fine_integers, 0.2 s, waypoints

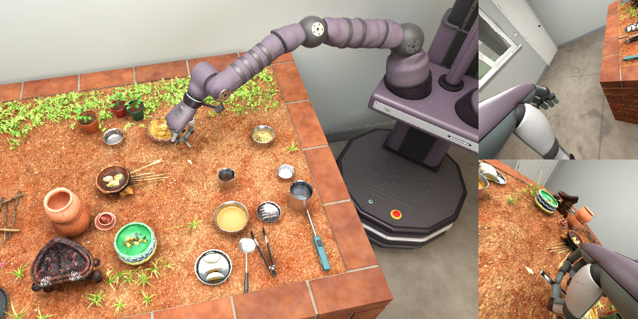R 715 -676 796, 2 -11 -99, 98 -20 4, 0, tips 17 32 122, 17 48 123, 7 38 66, -9 36 58, -23 35 53. L 589 329 1007, 0 0 -100, -100 0 0, 114, tips 15 24 137, 21 -109 141, 4 -109 141, -13 -110 136, -28 -111 118. Camera 1350 -17 1905, -49 -33 -81, -55 83 0
71545,-67602,79554,23633,19224,-835,0,1747,3156,12203,1735,4792,12349,728,3770,6626,-898,3637,5828,-2337,3497,5261,58907,32857,100690,22204,-22216,-26,11420,1504,2438,13741,2106,-10926,14062,401,-10931,14050,-1255,-10998,13595,-2805,-11108,11815

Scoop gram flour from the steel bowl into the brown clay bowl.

72885,-69388,82375,26782,15473,4294,11,1744,4146,11794,1930,3845,11742,727,3724,6676,-897,3645,5830,-2287,3497,5311,58857,32891,100698,22209,-22211,0,11420,1504,2438,13741,2106,-10926,14062,401,-10930,14051,-1255,-10998,13595,-2805,-11108,11815
